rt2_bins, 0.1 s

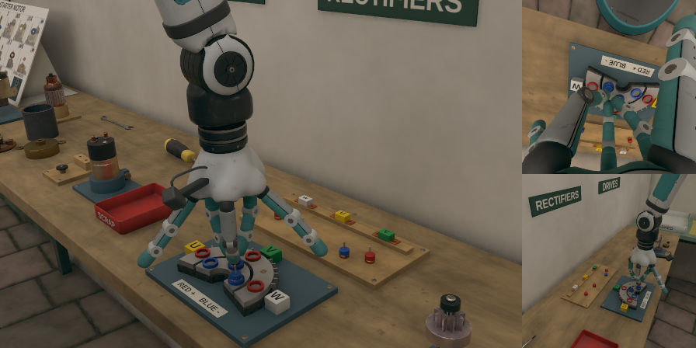R 457 -49 900, 0 0 -100, 57 82 0, 6, tips 0 -11 146, 111 -36 131, 7 9 147, -7 8 147, -112 -37 129. Camera 98 -645 1309, 52 76 -40, 81 -59 -5

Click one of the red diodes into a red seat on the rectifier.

0 132 126 129 128 128 128 244 128 127 129 128 128 128 129 129 128 127 130 127 128 128 128
